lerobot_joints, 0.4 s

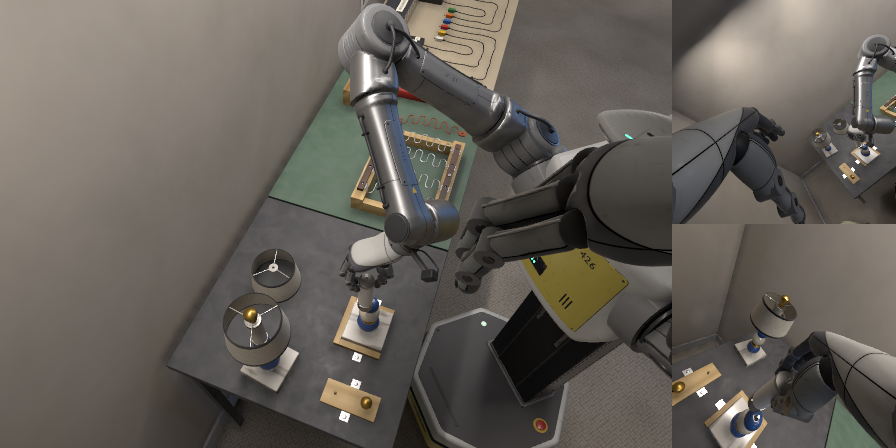R joints 118 54 -103 130 -105 78 -59, 475 -124 1069, 0 1 -100, 94 -35 -1, 26, tips 15 28 134, 26 71 136, 7 70 135, -11 47 60. L joints 143 56 -62 50 119 -114 6, 485 203 1665, 0 0 -100, -70 71 0, 104, tips 9 10 133, 25 -112 135, 6 -113 135, -11 -113 131. Torso joints 731. Base. Camera 666 278 1915, -17 -55 -82, -95 32 -1
{"right_j1.pos": 118.5, "right_j2.pos": 54.4, "right_j3.pos": -103.2, "right_j4.pos": 129.8, "right_j5.pos": -104.8, "right_j6.pos": 77.8, "right_j7.pos": -58.9, "right_grip.pos": 25, "right_thumb_x.pos": 14.9, "right_thumb_y.pos": 28.2, "right_thumb_z.pos": 133.8, "right_index_x.pos": 26.2, "right_index_y.pos": 70.6, "right_index_z.pos": 135.6, "right_middle_x.pos": 6.6, "right_middle_y.pos": 70.2, "right_middle_z.pos": 135.0, "right_ring_x.pos": -10.7, "right_ring_y.pos": 47.0, "right_ring_z.pos": 60.1, "left_j1.pos": 142.8, "left_j2.pos": 55.6, "left_j3.pos": -61.8, "left_j4.pos": 50.2, "left_j5.pos": 118.5, "left_j6.pos": -114.1, "left_j7.pos": 5.6, "left_grip.pos": 100, "left_thumb_x.pos": 8.8, "left_thumb_y.pos": 9.9, "left_thumb_z.pos": 133.1, "left_index_x.pos": 24.9, "left_index_y.pos": -112.4, "left_index_z.pos": 134.8, "left_middle_x.pos": 6.5, "left_middle_y.pos": -112.6, "left_middle_z.pos": 135.3, "left_ring_x.pos": -11.4, "left_ring_y.pos": -113.3, "left_ring_z.pos": 131.3, "t1.pos": 730.6, "forward.pos": 0.0, "left.pos": 0.0, "turn_left.pos": 0.0}

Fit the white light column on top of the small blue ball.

{"right_j1.pos": 118.5, "right_j2.pos": 54.9, "right_j3.pos": -103.2, "right_j4.pos": 131.2, "right_j5.pos": -104.9, "right_j6.pos": 78.1, "right_j7.pos": -58.0, "right_grip.pos": 11, "right_thumb_x.pos": 14.9, "right_thumb_y.pos": 47.3, "right_thumb_z.pos": 127.8, "right_index_x.pos": 24.3, "right_index_y.pos": 60.4, "right_index_z.pos": 132.5, "right_middle_x.pos": 6.4, "right_middle_y.pos": 62.1, "right_middle_z.pos": 131.9, "right_ring_x.pos": -10.7, "right_ring_y.pos": 46.3, "right_ring_z.pos": 60.5, "left_j1.pos": 142.9, "left_j2.pos": 55.6, "left_j3.pos": -61.8, "left_j4.pos": 50.2, "left_j5.pos": 118.6, "left_j6.pos": -114.1, "left_j7.pos": 5.7, "left_grip.pos": 100, "left_thumb_x.pos": 8.8, "left_thumb_y.pos": 9.9, "left_thumb_z.pos": 133.1, "left_index_x.pos": 24.9, "left_index_y.pos": -112.5, "left_index_z.pos": 134.8, "left_middle_x.pos": 6.5, "left_middle_y.pos": -112.6, "left_middle_z.pos": 135.3, "left_ring_x.pos": -11.4, "left_ring_y.pos": -113.3, "left_ring_z.pos": 131.3, "t1.pos": 730.6, "forward.pos": 0.0, "left.pos": 0.0, "turn_left.pos": 0.0}
